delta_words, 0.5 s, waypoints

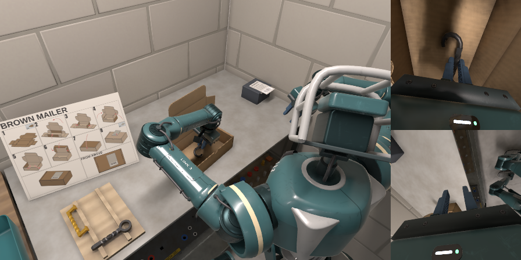R 385 660 821, -25 94 24, 49 33 -80, 32. L 26 797 793, -17 97 18, -69 -25 68, 12. Base. Camera 825, 0 67 74, 100 0 0

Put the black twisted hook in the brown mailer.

R right 0 L down 5 near 1 ccw 1 open 13 B500500500
